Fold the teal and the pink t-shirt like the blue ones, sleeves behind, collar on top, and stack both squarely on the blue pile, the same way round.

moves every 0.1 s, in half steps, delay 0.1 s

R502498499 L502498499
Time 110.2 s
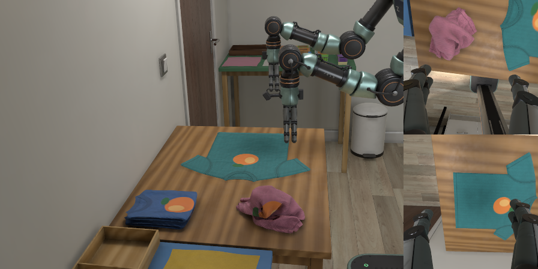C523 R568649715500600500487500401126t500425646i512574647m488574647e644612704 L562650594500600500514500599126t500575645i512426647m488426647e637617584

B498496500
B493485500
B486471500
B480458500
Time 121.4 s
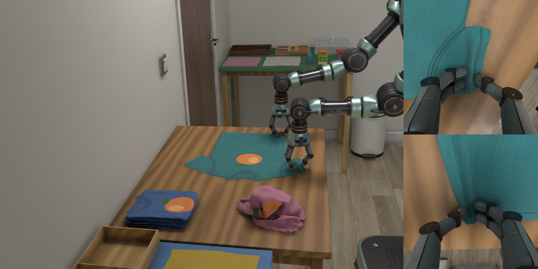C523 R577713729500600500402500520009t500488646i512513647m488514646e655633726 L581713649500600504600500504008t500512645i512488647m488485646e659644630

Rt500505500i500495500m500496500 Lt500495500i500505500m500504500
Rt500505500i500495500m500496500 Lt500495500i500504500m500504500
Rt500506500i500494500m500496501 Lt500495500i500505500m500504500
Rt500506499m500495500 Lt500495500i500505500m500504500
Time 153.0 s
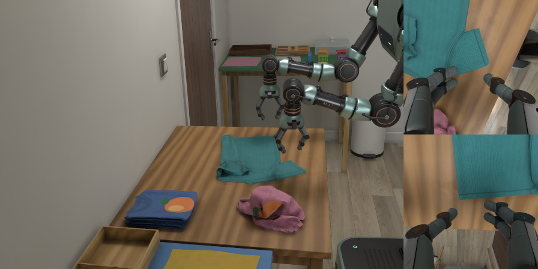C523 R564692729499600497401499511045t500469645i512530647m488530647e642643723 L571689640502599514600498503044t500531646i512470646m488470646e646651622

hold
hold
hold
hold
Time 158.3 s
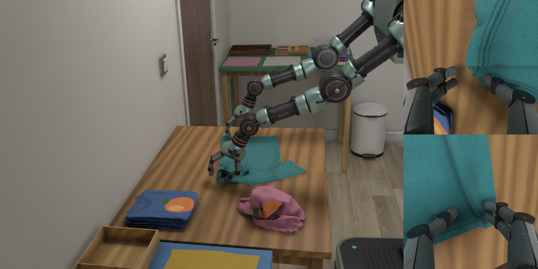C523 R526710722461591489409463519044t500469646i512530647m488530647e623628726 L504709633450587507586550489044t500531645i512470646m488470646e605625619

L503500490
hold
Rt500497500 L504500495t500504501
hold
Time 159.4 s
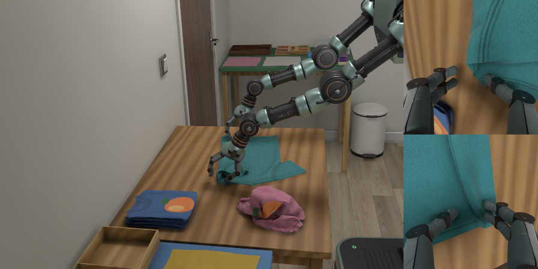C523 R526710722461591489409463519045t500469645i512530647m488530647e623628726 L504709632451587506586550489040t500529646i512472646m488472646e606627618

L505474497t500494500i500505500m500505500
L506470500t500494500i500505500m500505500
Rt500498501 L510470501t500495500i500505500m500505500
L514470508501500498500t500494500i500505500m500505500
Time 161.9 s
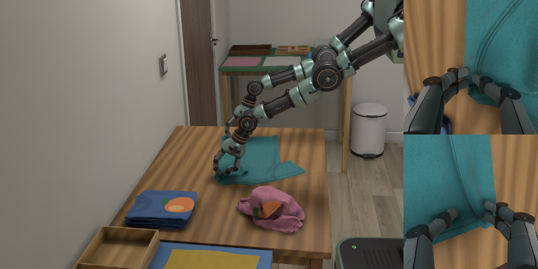C523 R526710722461591489409463519044t500469645i512530647m488530647e623628726 L506711643453588506587547488004t500511645i512490647m488490646e599616625

R506494500t500504500i500495500m500495500 L504490499t500510501i500491500m500491500e524536497
R506488500t500505500 L507480498t500518500i500486500m500486500e540558493
R507480498t500505500i500495500m500495500 L511474499t500515500i500487500e541554496
R509466497t500505499i500497499m500496499 L513460498
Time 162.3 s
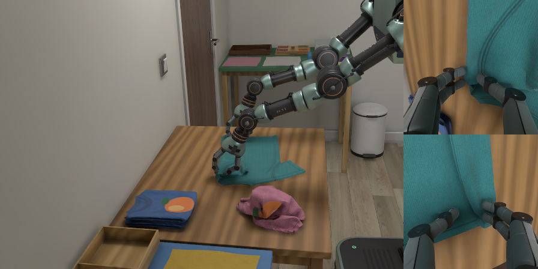C523 R526708722461591489409464519036t500473646i512526647m488526647e625630726 L506708643454588506588547488028t500525646i512479647m488479647e606625624

R515458498t500513496i500490497m500490497 L520452498500500500500t500501500
R523460501504498495500t500501500i500500501m500499500 L534450498502496492500
R529470500505496489500i500501501 L549456498505492485500
R533480502504496487500t500494502 L557468498505490483500t500499500
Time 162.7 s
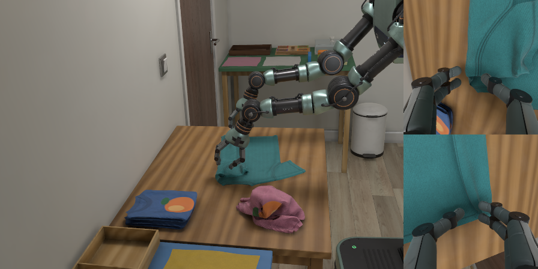C523 R530701721465593490407466517028t500478645i512523646m488522646e630634724 L513699642458591507590542491033t500526645i512476647m488476647e615634623

R532484505503496489500 L563478498505490483500
R534488506503496490500 L565482499505492485500
R534488506503498490500 L566484501504494487500
R536490507503498490500 L568486502504494487500
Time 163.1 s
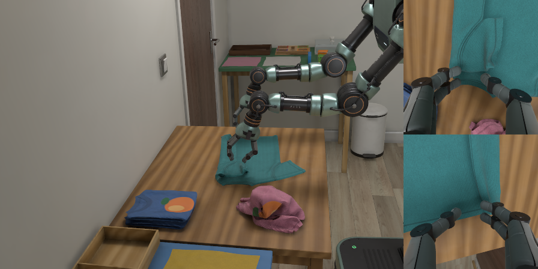C523 R537699723472596492405473514032t500475645i512524647m488524646e633637723 L526696642468594508595532498032t500525645i512476647m488476647e624641624

R536492507503498490500 L568490502504492487500
R534494506503498490500 L567492499502492486500
R536496505503498489500 L568494497502494486500
R537498503502498488500 L568496497504494487500
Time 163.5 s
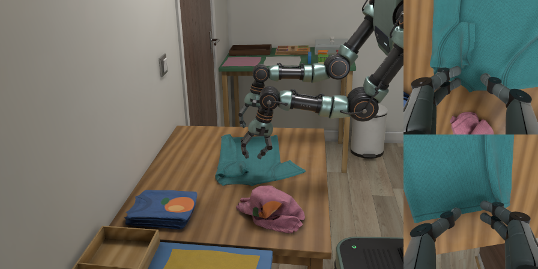C523 R544698724479598493403480513032t500475645i512524647m488524646e636639723 L541694642477597509597523503032t500525645i512476647m488476647e633645624

R537498503502498488500 L568498497505494485500
R537500503501498490500 L568502497503496484500
R537502501501498490500 L568506497502496486500
R539504501500498487500 L568510497502496486500
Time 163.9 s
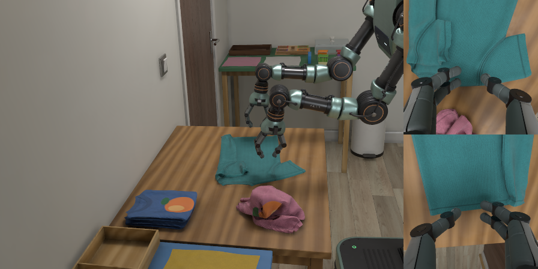C523 R552698725487599494401487511032t500475645i512524647m488524646e639641722 L555695642486598511599513508032t500525645i512476647m488476647e641649624

R540504499500500487500 L566512497502496486500
R540506499500500487500 L566514497502496486500
R540510499501500490500 L566518497502496486500
R537510501501498490500 L560518495502498486500
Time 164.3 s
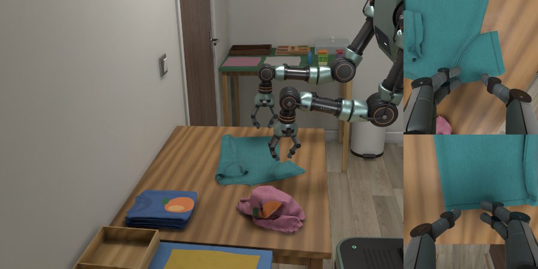C523 R560700725495600494401496511032t500475645i512524647m488524646e642643722 L568698642495599512599503511032t500525645i512476647m488476647e650651624

R534508498501498490500 L554518495502498488500
R526506497500500492500 L541516496501498490500
R520506498499500496500 L530514497
L517506499501498496500
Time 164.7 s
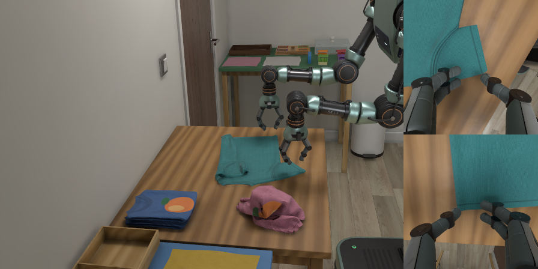C523 R565702725501600494401501510032t500475645i512524647m488524646e644644721 L577702641502599513599496512032t500525645i512476647m488476647e655652623

R506500502
L502498501500500500500
hold
hold
R502502499 L501500502499498502500
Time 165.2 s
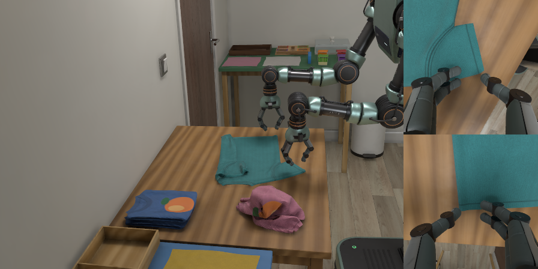C523 R566702725501600494400502510032t500475645i512524647m488524646e645644722 L578702641503599513599496512032t500525645i512476647m488476647e655652623

R503506497502500501500 L501504504501496502500
R503510497 L502510509503496505500
R503512497504500501500 L500514508502494507500
R503516497 L501516511502492509500
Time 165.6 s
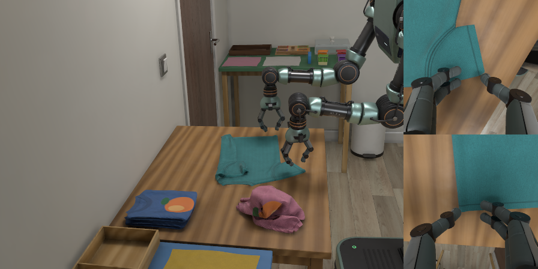C523 R566704725501600495400501510032t500475645i512524647m488524646e645644721 L578704643500599514599498515032t500525645i512476647m488476647e657652624

R504518495503500503500 L502518509502492509500
R503520497503500503500 L502520509503492509500
R505520497503500503500 L501520504503492509500
R502520501 L503520503
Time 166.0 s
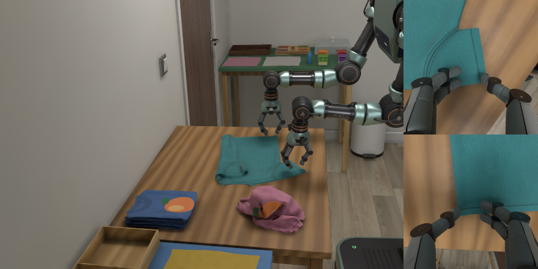C523 R566708724499600498400500510032t500475645i512524647m488524646e646645720 L577708644493599516598504520032t500525645i512476647m488476647e661653625

R502520501 L502520501501498502500
R500518500 L500518500
R500512500 L501514498
R500506500
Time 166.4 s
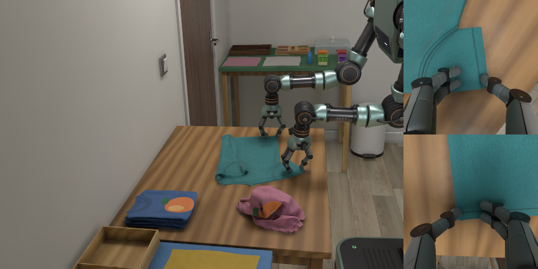C523 R566713724499600498400499510032t500475645i512524647m488524646e646645720 L577712645491598516597505522032t500525645i512476647m488476647e662653624

L502502499
hold
Rm500502501
Rt500504500i500496500m500497500 Lt500496500i500504500m500504500
R500502500t500505500m500496500 L500502500i500505500m500505500
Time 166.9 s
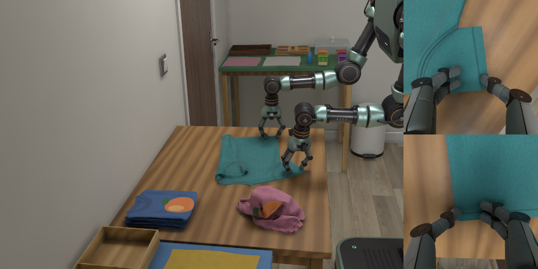C523 R566713724498600498400499510031t500475645i512524646m488523646e646645720 L578712645491598517597505522032t500525645i512476647m488476646e661653624

R498502499i500495500 L496502499t500496500
R498502499t500505500i500495500m500496500 L494502498t500496500i500505500m500505500
R498502501t500505500i500495500m500496500 L494502498t500496500i500505500m500505500
R498502501t500505500i500495500 L496502499t500496500i500505500m500504500
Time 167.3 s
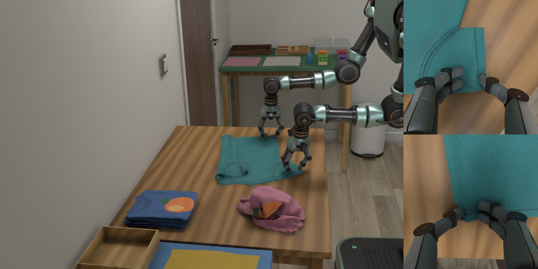C523 R565713724498600498400498510021t500481645i512519646m488519646e645644721 L576713645491598516597505522021t500520645i512482647m488482646e660653624

R496502501t500505500i500495500m500497501 L497502497t500496500i500505500m500504500
Rt500505500i500495500m500497501 L497502497t500496501i500505500m500504501
R496500501t500504500i500495500m500497501 L496502499t500496501i500505500m500504501
R496500501t500505500i500495500m500496500 L496502499t500496501i500505500m500504501
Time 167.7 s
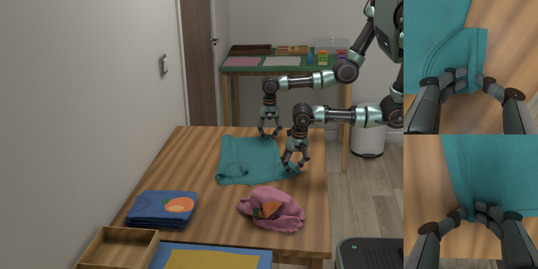C523 R564713724498600498401499510010t500487645i512513646m488514646e643643721 L575713644491598516597505522011t500515645i512487647m488487646e659653623

R496502501t500505500i500495500m500496500 L496502499t500495500i500505500m500505500
R496502501t500505500i500495500m500496500 L496502499t500494500i500505500m500505500
R496502501t500505500i500495500m500496501 L496502499t500494500i500505500m500505500
R496502501t500505500i500495500m500496501 L496502499t500494500i500506500m500505500
